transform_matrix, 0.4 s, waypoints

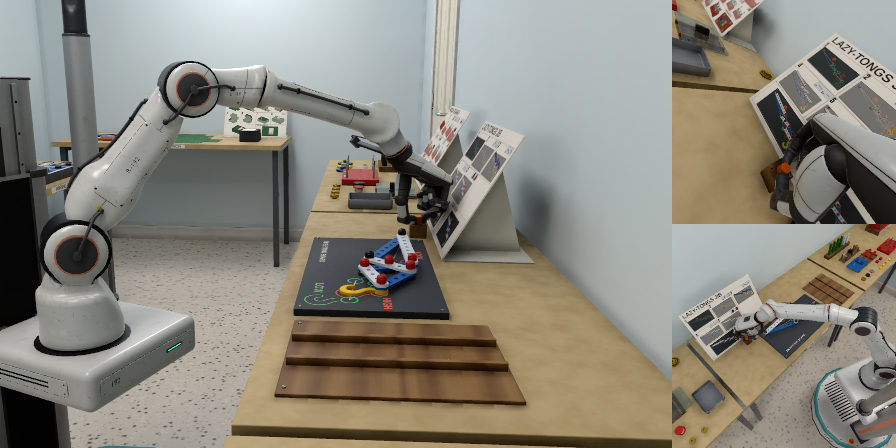R 535 604 24, 3 5 -100, 54 84 6, 3, tips 25 47 154, 26 82 157, 9 61 95, -14 58 85, -30 57 77. Base. Camera 937 -797 372, -40 89 -24, 91 41 1
matrix: -0.840 0.542 0.028 0.535 0.543 0.838 0.050 0.604 0.004 0.058 -0.998 0.024; gripper: 0.003; thumb: 0.025 0.047 0.154; index: 0.026 0.082 0.157; middle: 0.009 0.061 0.095; ring: -0.014 0.058 0.085; little: -0.030 0.057 0.077
base: 0.000 0.000 0.000

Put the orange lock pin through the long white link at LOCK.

matrix: -0.840 0.542 0.028 0.535 0.543 0.838 0.050 0.604 0.004 0.057 -0.998 0.050; gripper: 0.000; thumb: 0.025 0.051 0.153; index: 0.026 0.079 0.155; middle: 0.009 0.062 0.090; ring: -0.014 0.060 0.080; little: -0.030 0.059 0.073
